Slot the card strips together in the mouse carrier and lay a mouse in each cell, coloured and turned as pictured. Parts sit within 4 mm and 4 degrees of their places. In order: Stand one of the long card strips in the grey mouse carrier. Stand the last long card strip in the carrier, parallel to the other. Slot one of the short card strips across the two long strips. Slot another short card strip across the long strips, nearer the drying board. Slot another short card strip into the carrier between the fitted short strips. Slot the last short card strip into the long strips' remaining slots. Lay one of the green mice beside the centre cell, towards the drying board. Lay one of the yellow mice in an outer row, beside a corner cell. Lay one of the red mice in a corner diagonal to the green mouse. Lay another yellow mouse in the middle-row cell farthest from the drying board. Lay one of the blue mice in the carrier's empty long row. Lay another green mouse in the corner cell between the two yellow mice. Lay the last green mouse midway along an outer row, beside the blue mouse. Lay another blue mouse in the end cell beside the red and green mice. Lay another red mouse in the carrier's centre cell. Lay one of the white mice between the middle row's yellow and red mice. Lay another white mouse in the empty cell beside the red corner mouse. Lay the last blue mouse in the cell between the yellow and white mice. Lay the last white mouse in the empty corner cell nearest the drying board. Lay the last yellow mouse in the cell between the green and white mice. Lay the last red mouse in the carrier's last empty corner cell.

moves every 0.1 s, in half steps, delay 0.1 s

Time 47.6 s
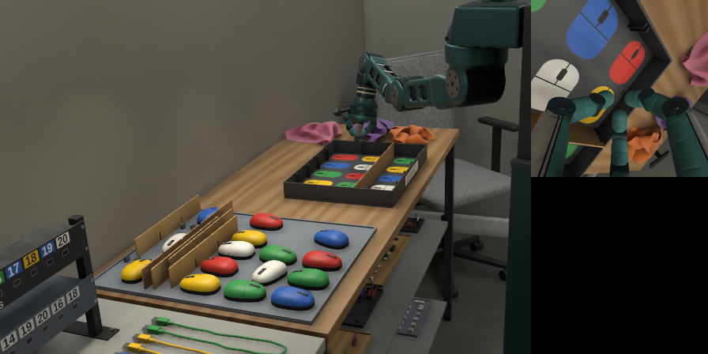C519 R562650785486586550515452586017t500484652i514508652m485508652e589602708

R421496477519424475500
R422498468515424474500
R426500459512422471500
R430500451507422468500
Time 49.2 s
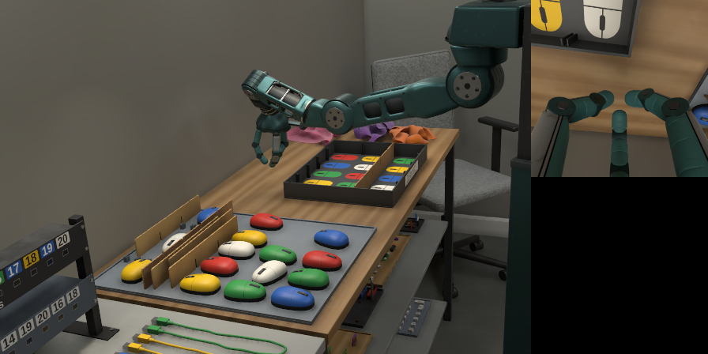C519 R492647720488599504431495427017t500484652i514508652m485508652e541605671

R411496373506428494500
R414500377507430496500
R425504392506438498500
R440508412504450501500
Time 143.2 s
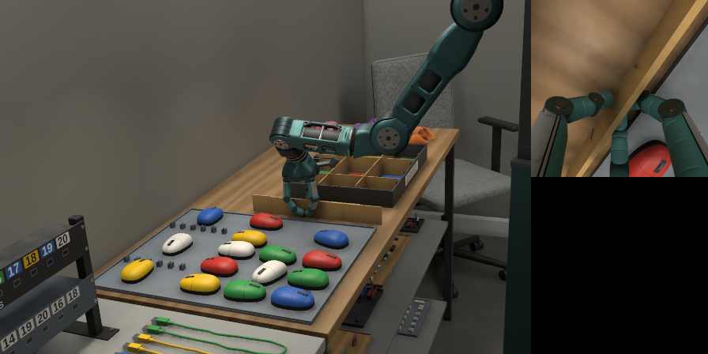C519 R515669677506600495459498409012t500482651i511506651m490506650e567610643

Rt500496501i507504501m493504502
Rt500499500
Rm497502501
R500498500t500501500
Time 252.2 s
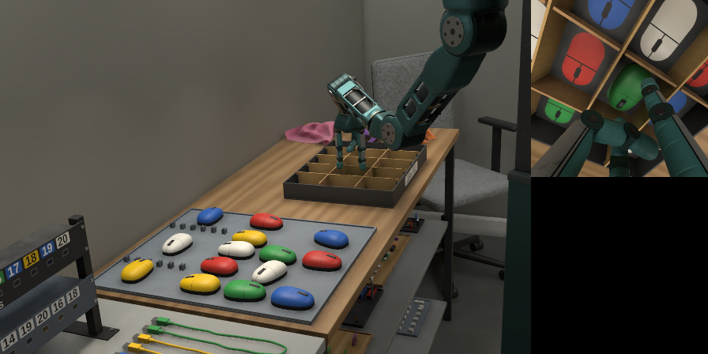C519 R552654729503600506462506408055t500530606i533519664m466520664e576617654

R496502489
hold
hold
hold
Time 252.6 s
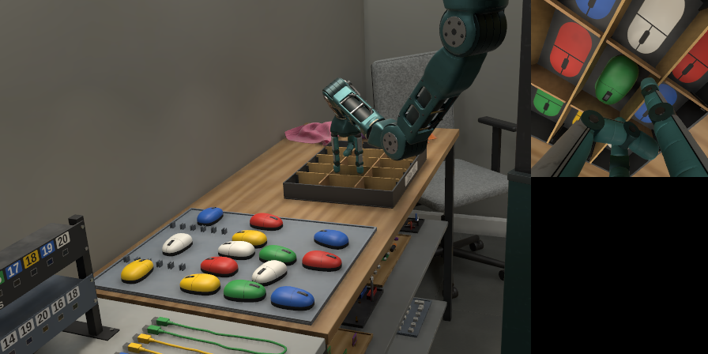C519 R551654726504600508463509407055t500530606i533519664m466520664e576617653

hold
Rt500489522
Rt500488523
Rt500486522
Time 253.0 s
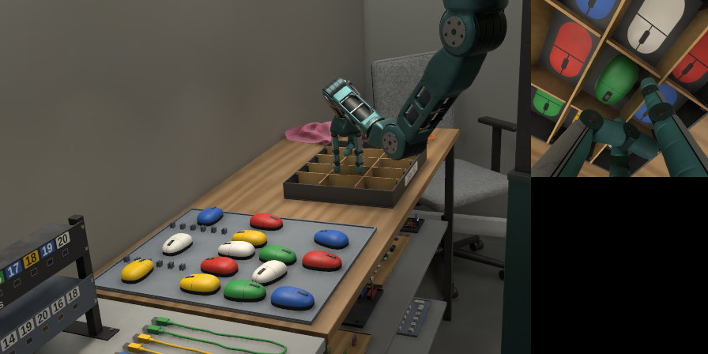C519 R551654726504600507463508407054t500528611i533519664m466520664e576617653

Rt500488511
Rt500488509
Rt500489506
Rt500491503
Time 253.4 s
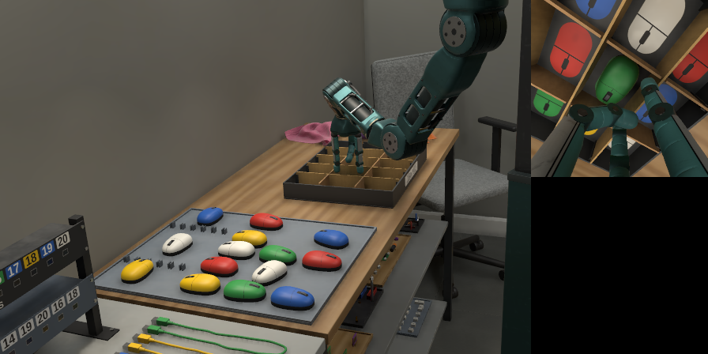C519 R551654726504600507463508407042t500509636i533519664m466520664e576617653

Rt500491503
Rt500491502
Rt500491502
Rt500491502
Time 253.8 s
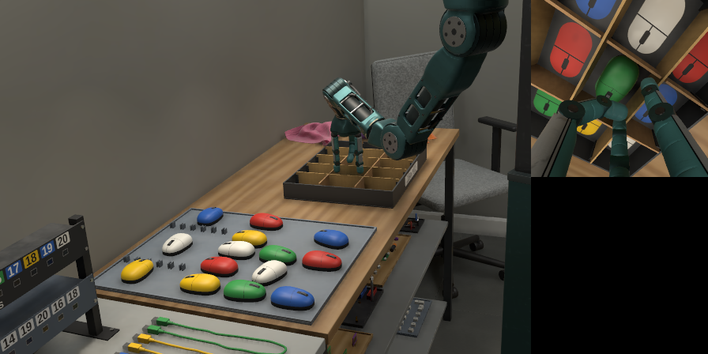C519 R551654727504600507463508407037t500498639i533519664m466520664e576617653

Rt500491501
Rt500491501
Rt500491501
Rt500491501
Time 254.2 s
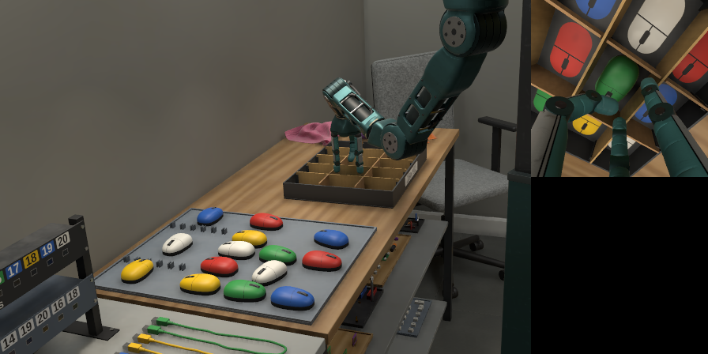C519 R551654727504600507463508407043t500488641i533519664m466520664e576617653

R499500503t500486504
Rt500475509
Rt500475508
Rt500479505
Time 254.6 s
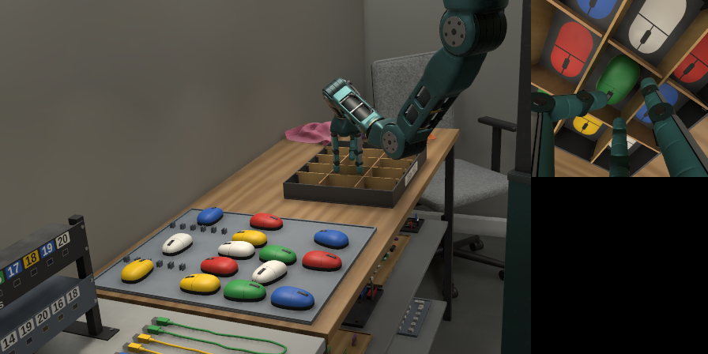C519 R551654727504600507463508407054t500472646i533519664m466520664e576617653

Rt500486503
R493496490
R479490475499502503500
R462488460497502503500
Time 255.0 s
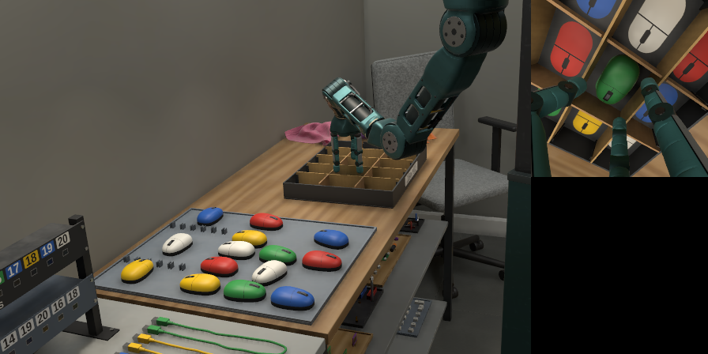C519 R550653726504600507463508407070t500449652i533519664m466520664e576617653

R448488443494500502500
R435490430494498502500
R428494420494498502500
R421496412494500502500
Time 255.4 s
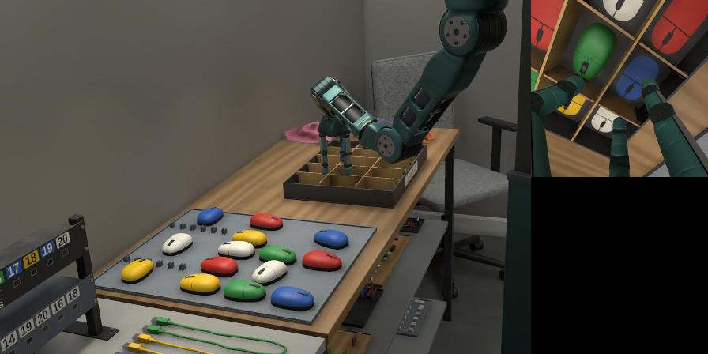C519 R540651714502600504463505407070t500448653i533519664m466520664e571618648

R417496405494500502500
R413496400494498502500
R412500396494498502500
R411502392494498502500
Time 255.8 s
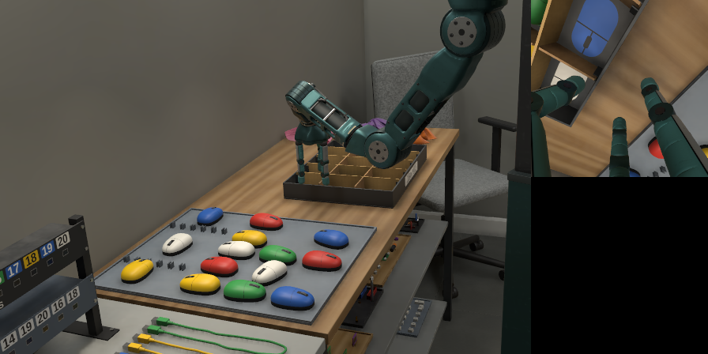C519 R522650694501600501464501407070t500448653i533519664m466520664e563618640

R411502392494500502500
R413502394494500502500
R417504394494500502500
R423506399495502504500
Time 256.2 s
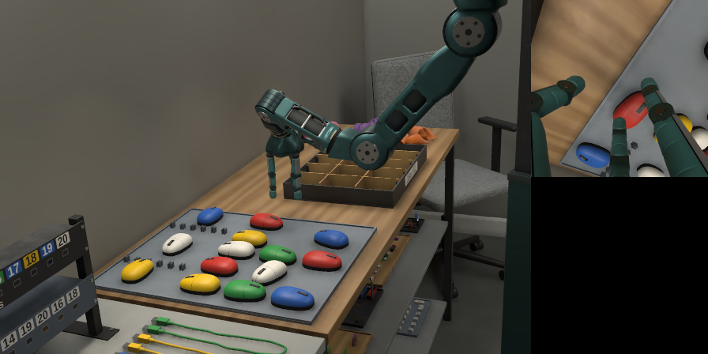C519 R502651670500600498464498407070t500448653i533519664m466520664e553614631

R429508403493504504500
R436508411495506504500
R445510421495508504500
R457512432495508504500
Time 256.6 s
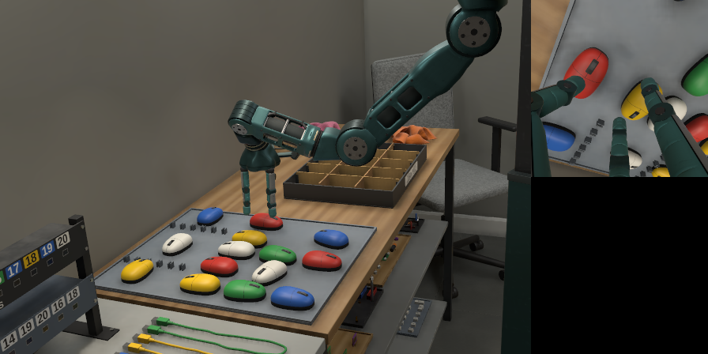C519 R486652649498600494462494408070t500448653i533519664m466520664e544608623

R470514447496510501500
R482520464496510501500
R493528483
R497524499
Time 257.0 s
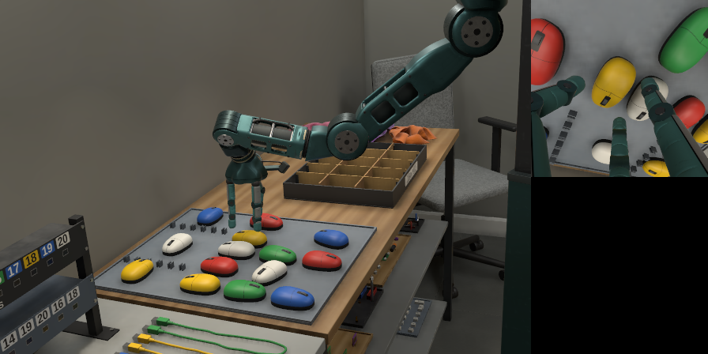C519 R479657636496600491455491411070t500448653i533519664m466520664e538603618

hold
R501502502
hold
hold
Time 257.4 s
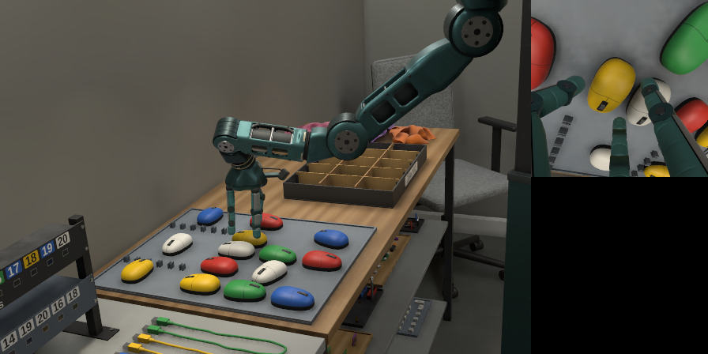C519 R479659636496600491455490411070t500448653i533519664m466520664e538603618

R499508503500506500500
R497518503500510500500
R497526503
R498530501
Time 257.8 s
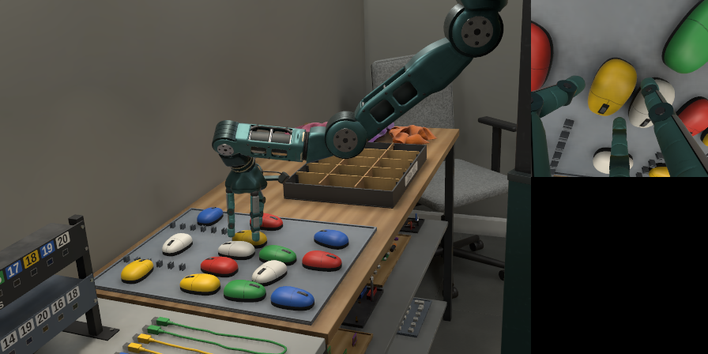C519 R478662637495600491451490413070t500448653i533519664m466520664e538602618

R500526500
R500520500
hold
R500502500
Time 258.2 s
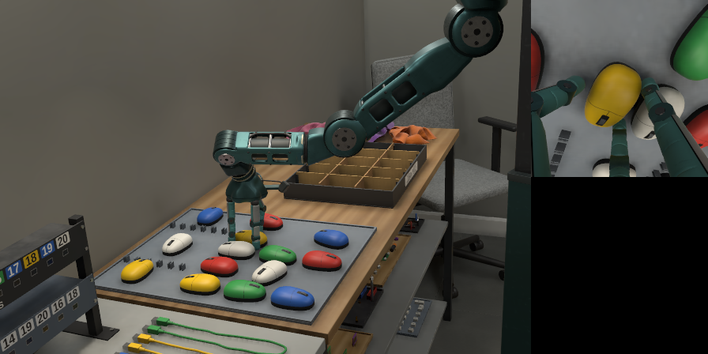C519 R478667637495600491451490413070t500448653i533519664m466520664e537602618

hold
hold
Rt500517500
Rt500507504
Rt500507504
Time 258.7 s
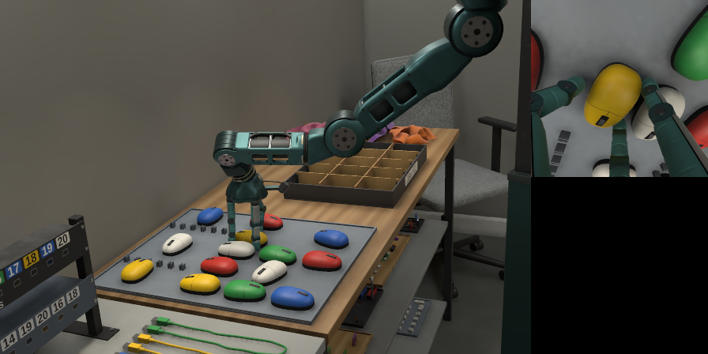C519 R478667637495600491451490413068t500451653i533519664m466520664e537602618

Rt500508503
Rt500508503
Rt500508503
Rt500511501m501500500
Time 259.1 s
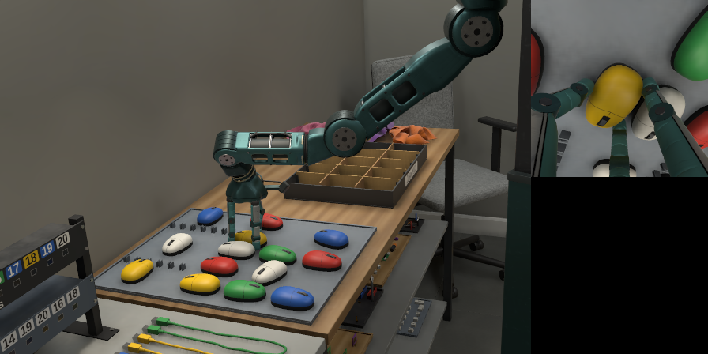C519 R478667637495600492451490413064t500458658i534520664m465520664e537602618

Rt500514500m502499500
Rt500513499i499500500
Ri498499500m503498500
Ri497499500m504498500
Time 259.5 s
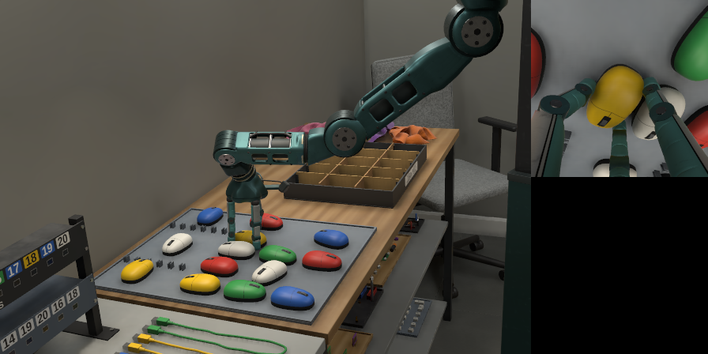C519 R478667637496600492451491413064t500460660i535520664m465520664e537602618

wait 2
R499494498
R499486498
R498472501
R501462502
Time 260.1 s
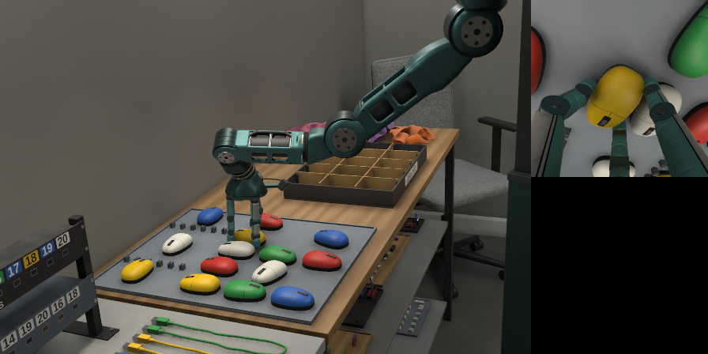C519 R478664637495600491451490413064t500460660i535520664m465520664e537602618

R501458502
R503464501
R500478500
R500492500
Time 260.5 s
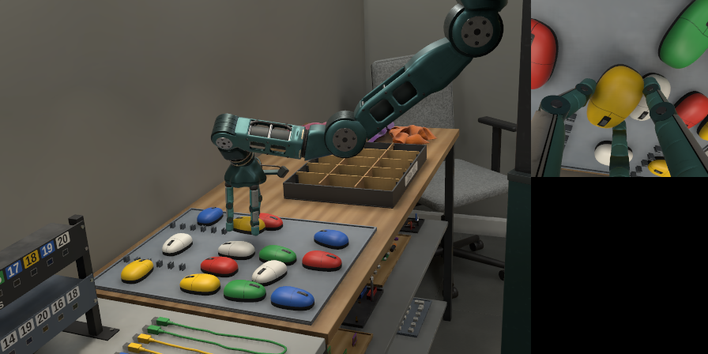C519 R478657637495600491451490413064t500460660i535520664m465520664e537602618

hold
hold
R501518502
R501536504
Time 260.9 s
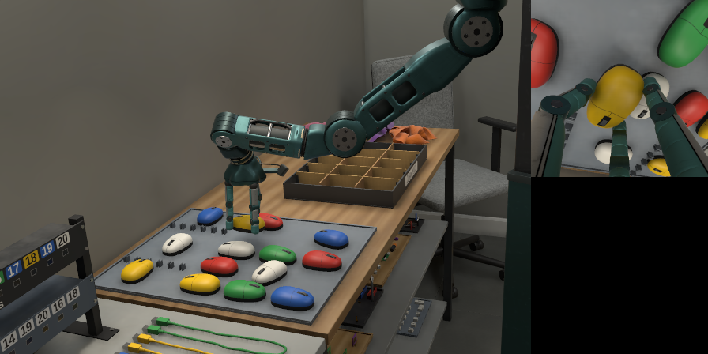C519 R478657637495600491451490413064t500460660i535520664m465520664e537602618

R501538502503500501500
R498532501
R500524500500500500500
R500516500
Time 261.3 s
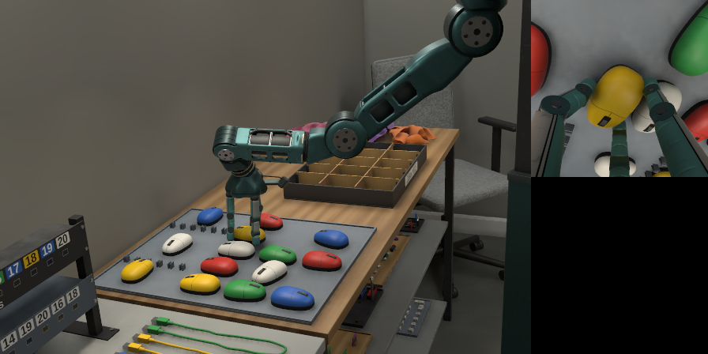C519 R478665637495600492451491413064t500460660i535520664m465520664e537602618

R500510500
hold
R500502500
hold
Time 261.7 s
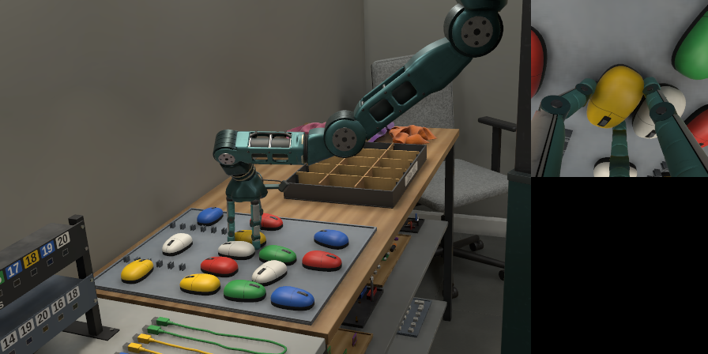C519 R478666637495600492451491413064t500460660i535520664m465520664e537602618

hold
Rt500496499
Rt500497499
Rt500497499
Rt500497499m502498500
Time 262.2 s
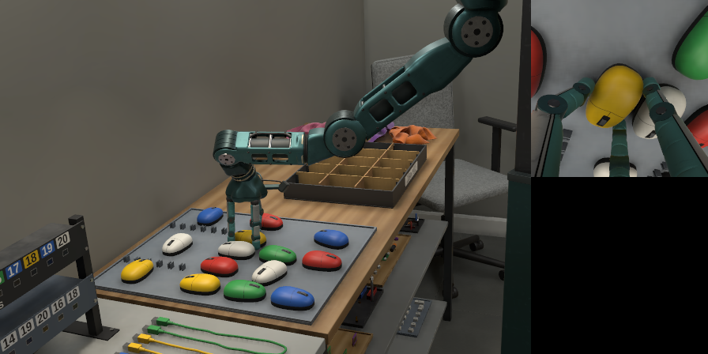C519 R478667637495600492451491413065t500457660i534520664m466520664e537602618

Rt500497499
Rt500497499
Rt500497498
Rt500495499
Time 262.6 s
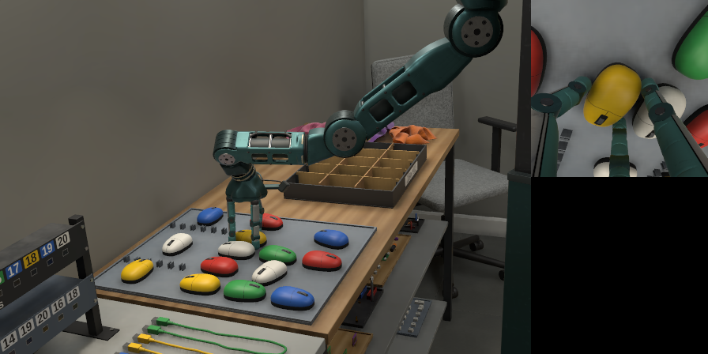C519 R478667637495600492451491413065t500453659i533519664m468519664e537602618

Rt500497498
Rt500497498
Rt500497498
Rt500497498
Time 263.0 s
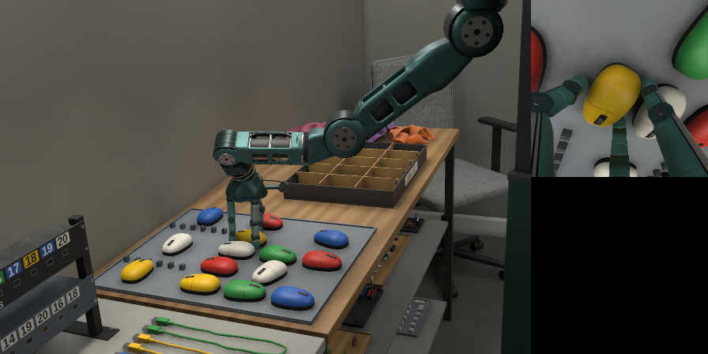C519 R478667637495600492451491413067t500449656i532519664m468519664e537602618

Rt500501497
R500496500
R500490500
R502484499
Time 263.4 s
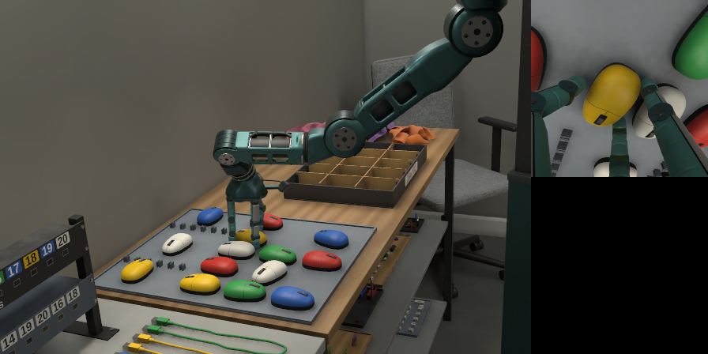C519 R478666637495600492451491413067t500449653i532519664m468519664e537602618

R503480501
R500476500
R500476500
R500484500
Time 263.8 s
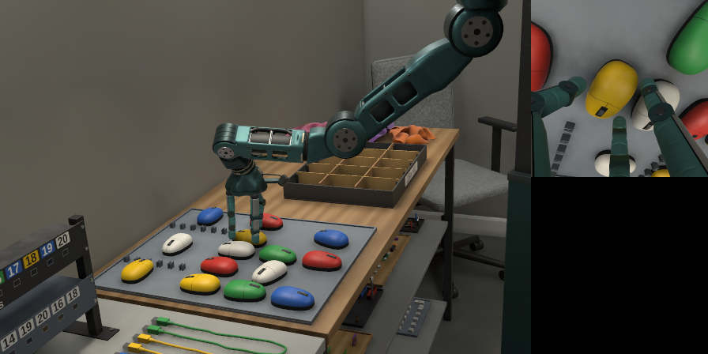C519 R478662637495600492451491413067t500449653i532519664m468519664e538602618

hold
hold
hold
R498506501500504500500
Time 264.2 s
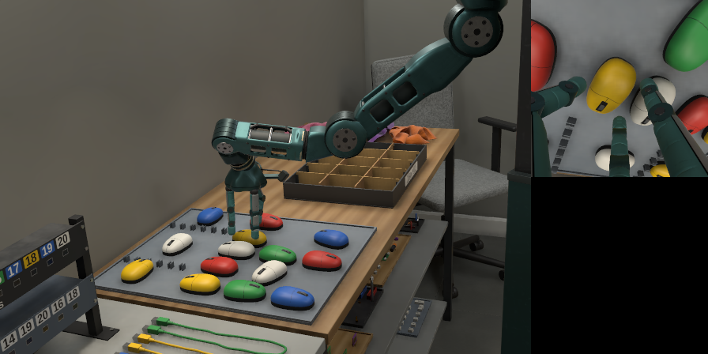C519 R478660637495600492451491413067t500449653i532519664m468519664e538602618

R499512503500508500500
R497514503500510500500
R497514503500510500500
R499514503
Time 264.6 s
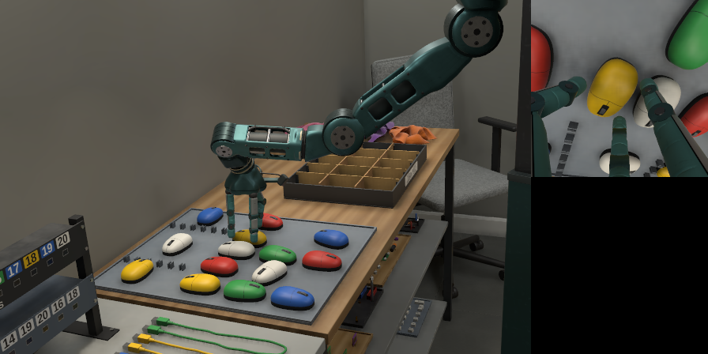C519 R477662638495600492446491416067t500449653i532519664m468519664e537601619

R500516500
R500510500
hold
R500500500
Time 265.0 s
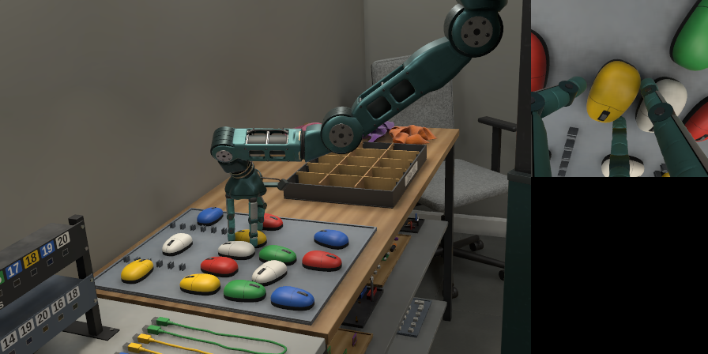C519 R477665638495600492445491417067t500449653i532519664m468519664e536600619

hold
Rt500512500
Rt500511502
Rt500507504
Rt500508503
Rt500508503
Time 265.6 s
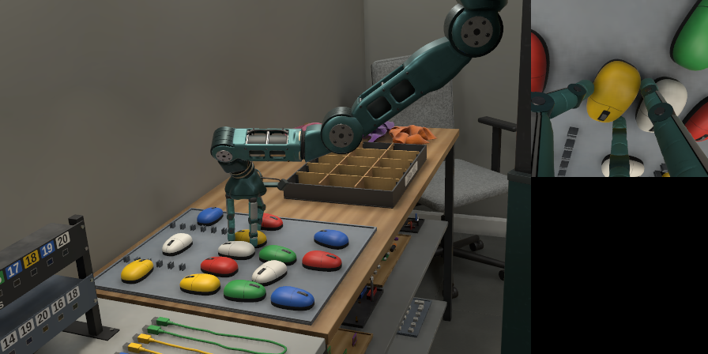C519 R477665638495600492445491417061t500458655i532519664m468519664e536600619

Rt500508503
Rt500509502
R499504498498500501500t500514500m502499500
hold
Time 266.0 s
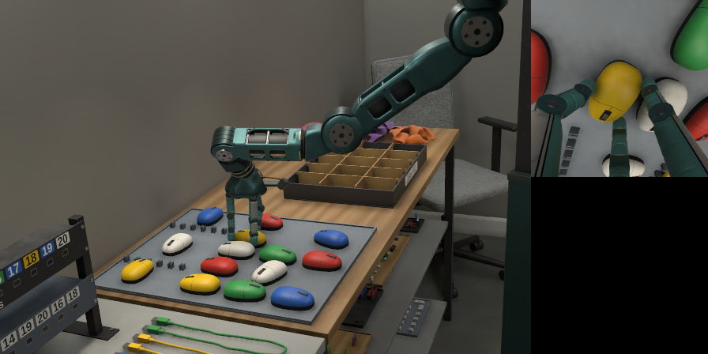C519 R478665638495600493445491417061t500461660i533519664m467519664e536600619

R497504497i498499500m503498500
Ri496498500m504498500
hold
hold
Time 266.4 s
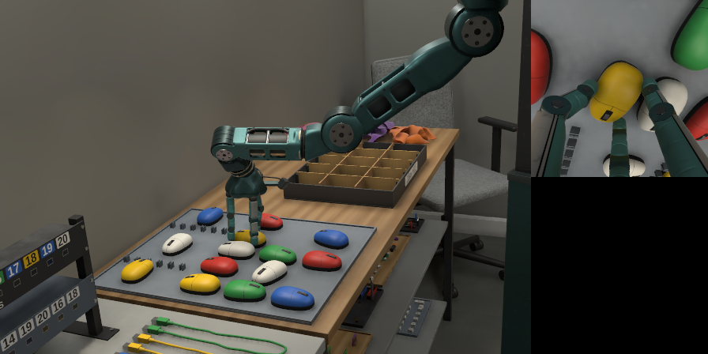C519 R478664638495600493445491417060t500463660i534519664m466520664e536600619

R499498496t500510499
R499488496
R499474498m505497500
R500462500
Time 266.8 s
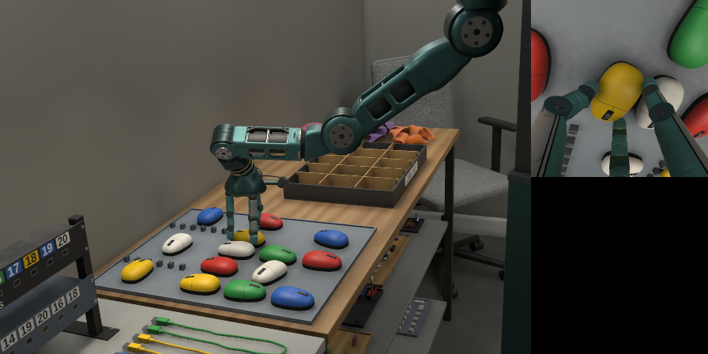C519 R477663638495600492445490417060t500464660i534520664m466520664e536600619

R501458502i495497500
R501462502i498499500m501499500
R500478500
hold
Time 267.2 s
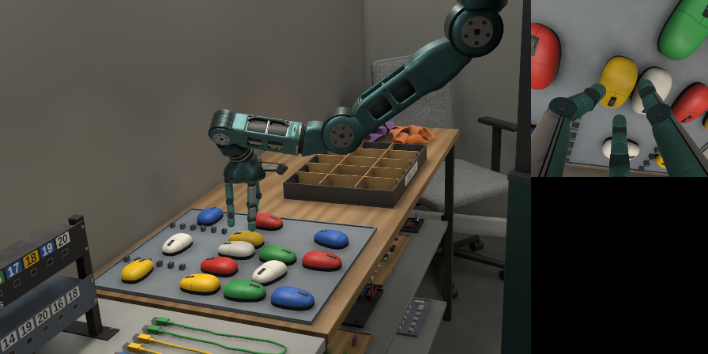C519 R477654638494600492445490417048t500473659i530517664m470517664e536600619

hold
hold
R500498500
hold
R500498500
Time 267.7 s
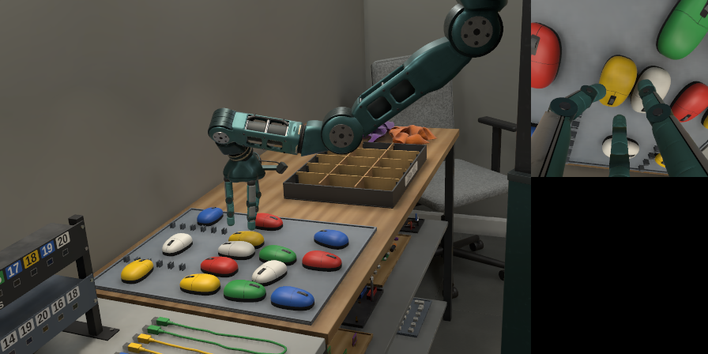C519 R477654638494600492445490417048t500473659i530517664m470517664e536600619

hold
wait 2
Rt500497500i502501500m497501500
Rt500484501i514508499m486508499
Rt500463500i528516496m472516496
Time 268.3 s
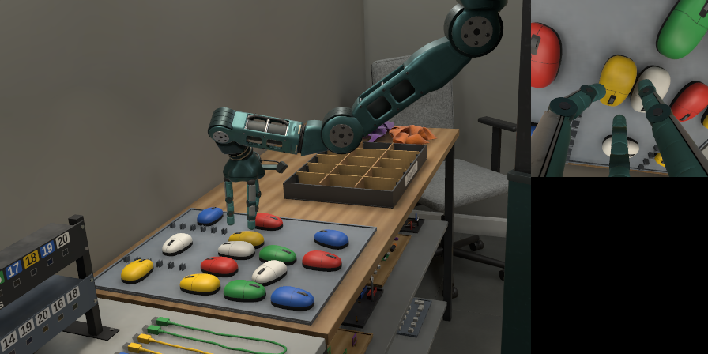C519 R477654638494600492445490417049t500471659i530517664m470517664e536600619

Rt500456496i536521491m464521491
Rt500461493i537521488m463521488
Rt500476493i523513490m477513490
Ri513507493m487507493
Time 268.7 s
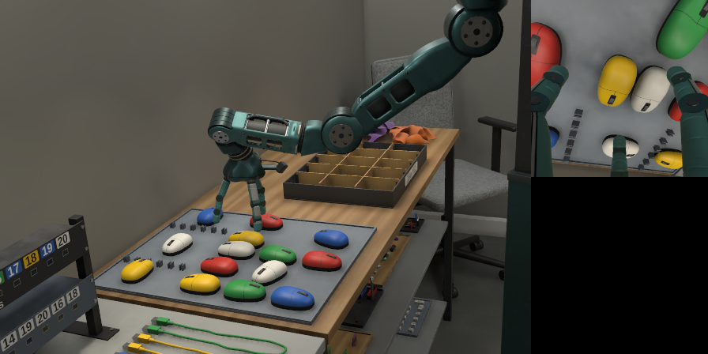C519 R477654638494600492445490417142t500420654i568539655m432539655e536600619

hold
hold
hold
hold
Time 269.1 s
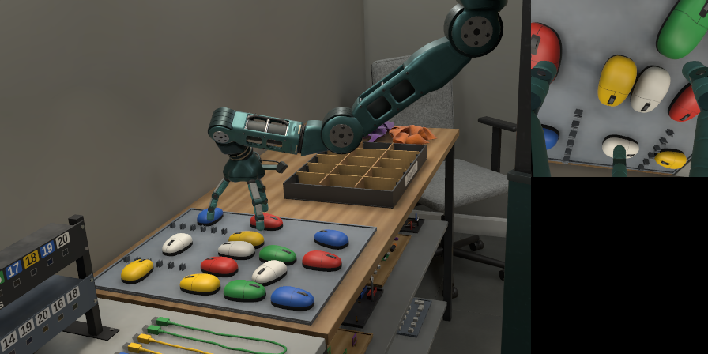C519 R477654638494600492445490417148t500416653i573542652m427542652e536600619

R502496506511494494500t500509500i495497500m505497500
R504492511522488489500t500513500i490494500m510494500
R503490516529484484500i490494500m510494500
R506490517532484483500t500508500i490494500m510494500
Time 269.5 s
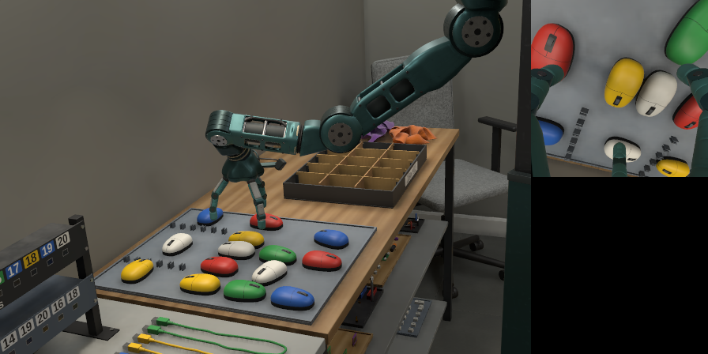C519 R478653640500600502449502414134t500426653i565538653m435538653e535599618

R505492515531484484500t500505500i496498500m504498500
R504492513525486488500t500503500i500500499m501500500
R502494508515492493500t500500501i491495501m509495501
Rt500496500i498499500m502499500
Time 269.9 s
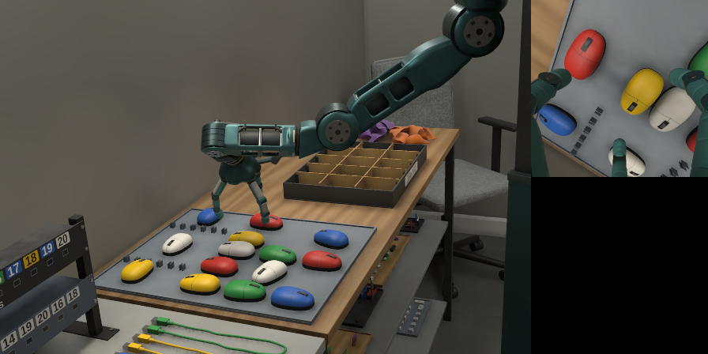C519 R479651644510597523461525411121t500432653i560535652m440535653e533596613

Rt500500499
Rt500511500i489494500m510494500
R503502501t500503500i502501500m498501500
R503510501e500508500
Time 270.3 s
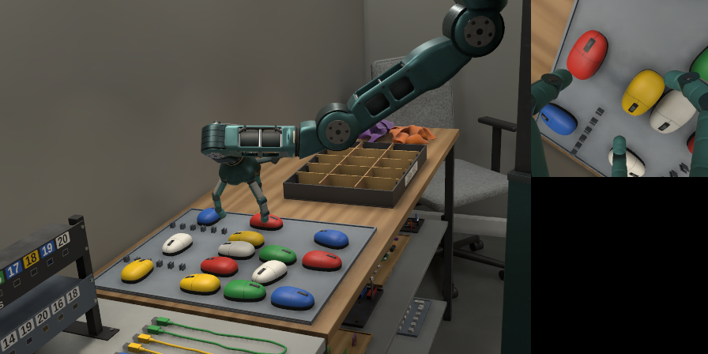C519 R479651644510597524461526411107t500436653i552530653m448530653e532596612

R500522500t500496499e498518501
R500526500m497502499e497526499
R500520500e497524499
Re498512501
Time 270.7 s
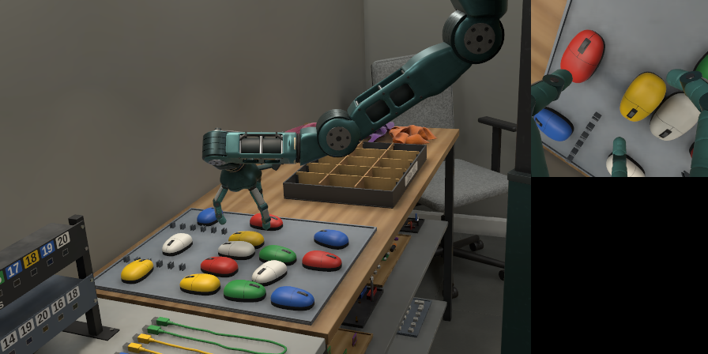C519 R479655644510597523461526412117t500433652i558533653m442533653e533599612

R500500500
hold
hold
hold
R500516500501500497500
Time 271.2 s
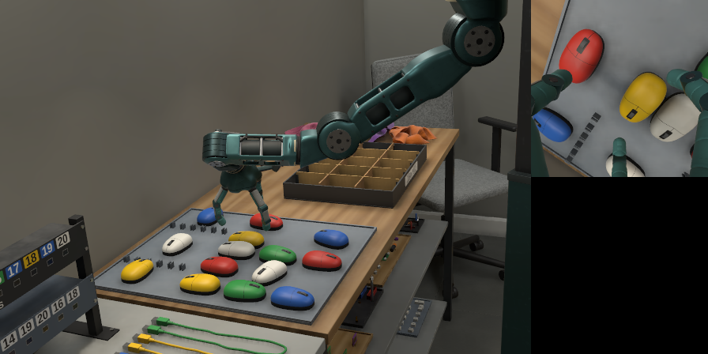C519 R479656644510597523461525411118t500433652i558533653m442534652e533601612

R500530500
R500532500
R500528500
R500520500
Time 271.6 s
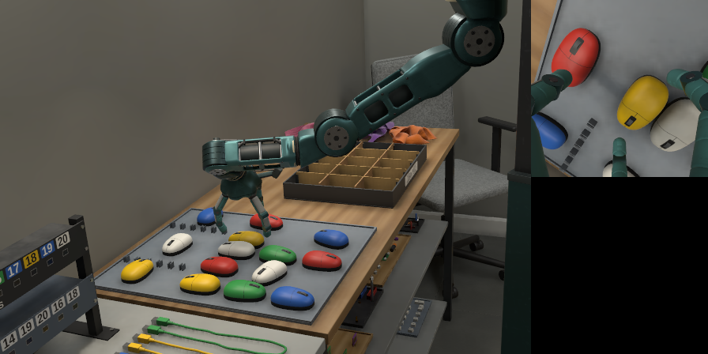C519 R479661644511596524461526412118t500433652i558533653m442534652e531599612

R500514500
R500508500
hold
hold
